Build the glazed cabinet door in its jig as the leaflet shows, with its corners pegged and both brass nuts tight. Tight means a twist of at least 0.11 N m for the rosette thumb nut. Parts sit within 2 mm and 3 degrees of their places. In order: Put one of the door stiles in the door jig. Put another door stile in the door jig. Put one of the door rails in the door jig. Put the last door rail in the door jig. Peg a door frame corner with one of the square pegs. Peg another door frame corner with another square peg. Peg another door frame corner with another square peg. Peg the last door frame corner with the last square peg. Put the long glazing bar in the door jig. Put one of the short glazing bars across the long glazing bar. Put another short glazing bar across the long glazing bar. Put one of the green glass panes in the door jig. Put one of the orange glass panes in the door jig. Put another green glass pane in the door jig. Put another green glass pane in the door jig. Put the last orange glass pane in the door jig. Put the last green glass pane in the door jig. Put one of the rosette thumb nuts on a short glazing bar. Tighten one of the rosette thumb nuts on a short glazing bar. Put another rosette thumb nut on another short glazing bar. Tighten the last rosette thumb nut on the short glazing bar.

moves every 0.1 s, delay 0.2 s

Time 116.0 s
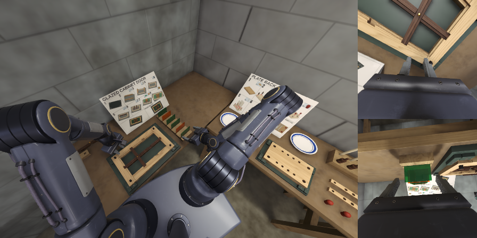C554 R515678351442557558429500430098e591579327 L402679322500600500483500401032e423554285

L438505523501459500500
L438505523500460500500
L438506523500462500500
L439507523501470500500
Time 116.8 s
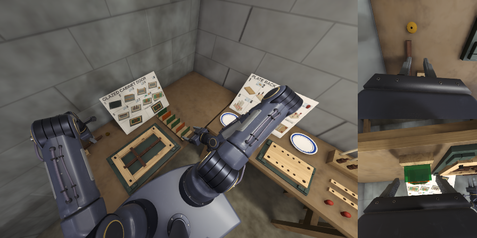C554 R516677351442557558429500430098e592579326 L352685341500600500571500430032e404585297

hold
hold
L501513500500500500500
L501525500
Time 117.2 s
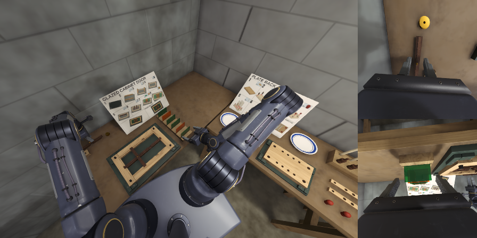C554 R515677351442557558429500430098e592579326 L350686342500600500571500429032e401588297

L501526499
L500516499
L501508499
hold
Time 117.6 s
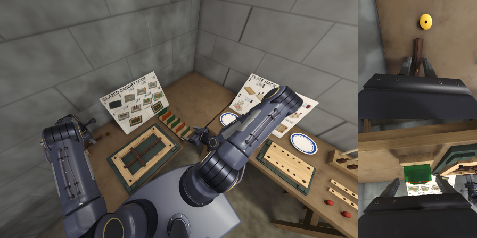C554 R515677351442557558429500430098e592579326 L350696342500600500571500429032e400595298

hold
L500499499500500500477
hold
hold
hold
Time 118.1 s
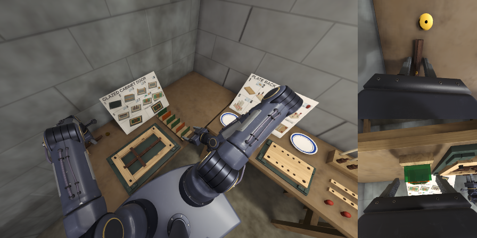C554 R515677351442557558429500430098e592579326 L350696342500600500571500429030e400595298

hold
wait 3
L500495499
L501490499
L508482498500501500500
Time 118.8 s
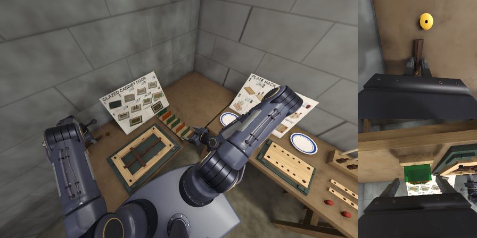C554 R515678351442557558429500430098e592579326 L350695342500600500571500429017e400595298

L518475496500503500500
L536474493500508500500
L554477490500515500500
L565483488500525500500
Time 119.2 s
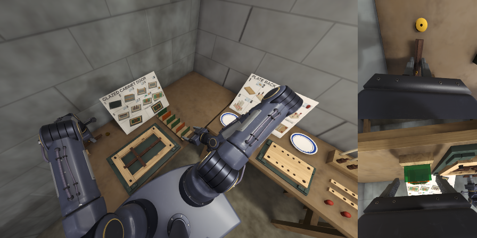C554 R516677351442557558429500430098e592579326 L355688341500600500569500427017e406583297

L568489487500532500500
L568494487500536500500
L568496488500538500500
L567498488499537500500
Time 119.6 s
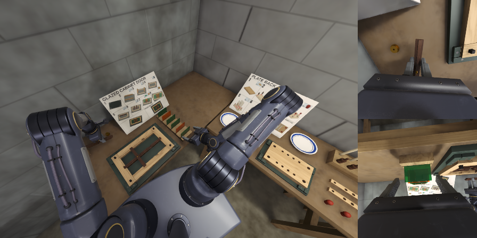C554 R515678351442557558429500430098e591579327 L386681336499600501529501404017e419565293

L568499488499537501500
L569500487500538501500
L568501487500538500500
L567502487500535500500
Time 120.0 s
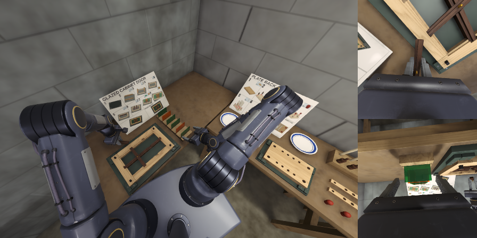C554 R515678351442557558429500430098e591579327 L411681332498600501481501402017e431557290

L568503488500532500500
L563505488500523500500
L556507489500515500500
L539510492500507500500
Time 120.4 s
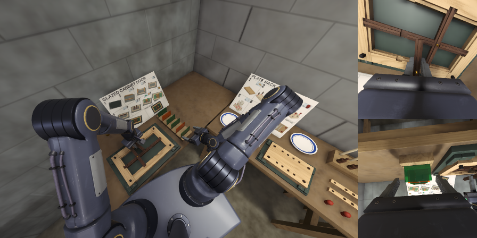C554 R515678351442557558429500430098e591579327 L440682327499600502436500423017e445555289

L524511495
L511506498
hold
L500499499
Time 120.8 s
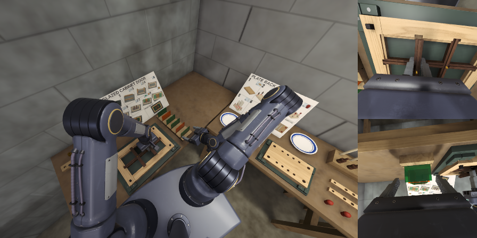C554 R515678351442557558429500430098e591579327 L455687325498600502429500429017e453557291

hold
L499500498
L498501498
L498503498
L498504498
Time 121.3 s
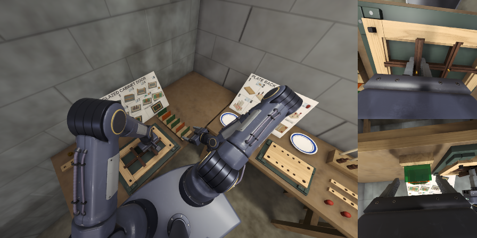C554 R515678351442557558429500430098e591579327 L455687325499600502430500429017e453557291

L499504498
L501503498
L502503497
L501504497
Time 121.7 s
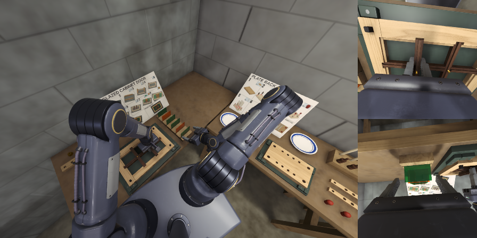C554 R515678351442557558429500430098e591579327 L455688325498600502429500429017e454558292

L500504498
L499505499499500499500
L499505499498500499500
L499504499499500499500
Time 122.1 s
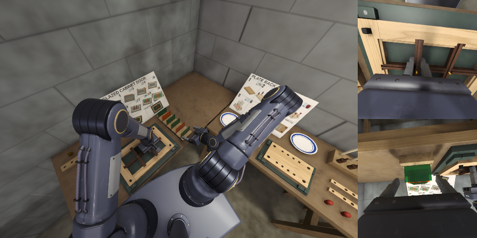C554 R515678351442557558429500430098e591579327 L455690324499600502429500429017e453560293

hold
hold
R494504505
R488509510
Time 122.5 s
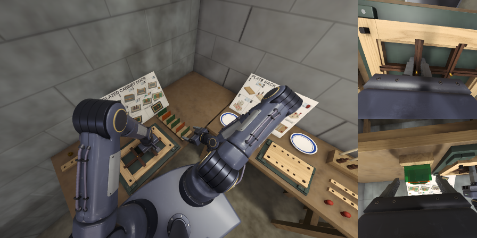C554 R515678351442557558429500430098e591579327 L455691324500600500429500429017e452560294

R488509510
R492506506
hold
hold
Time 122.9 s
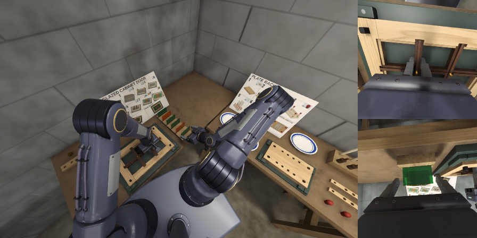C554 R511681355442557558429500430098e588584332 L455691324500600500429500429017e452560294

hold
R500500499500500500483 L500502499500500500511
hold
hold
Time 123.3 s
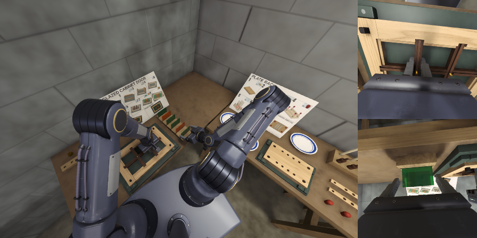C554 R511681355442557558429500430098e588584333 L455691324500600500429500429017e452560294

hold
hold
hold
R499499499501500500495
hold
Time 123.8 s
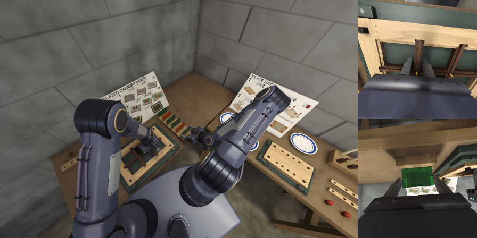C554 R511682355442557558429500430084e588584333 L455692324500600500429500429028e452561294

hold
hold
hold
R499499498
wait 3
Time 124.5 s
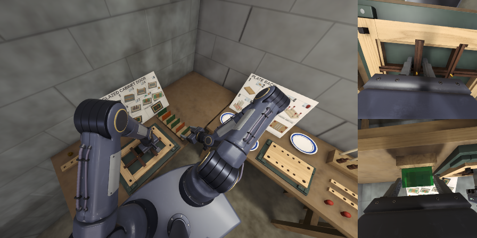C554 R511682355442557559429500430084e588585333 L455692324500600500429500429028e452561294

R499495499 L500495499
R499491499 L500490499
R499488499 L499487498
R500486499 L497486497500500500511
R500484499 L489483492
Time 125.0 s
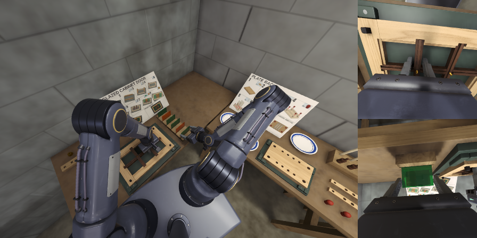C554 R511679355442557558429500430084e588581332 L455689324500600500429500429028e452558292

R498483498 L478481486
R488484495499499500500 L462480476
R477487492495497498500 L449480470
R465493486485492495500 L440484472
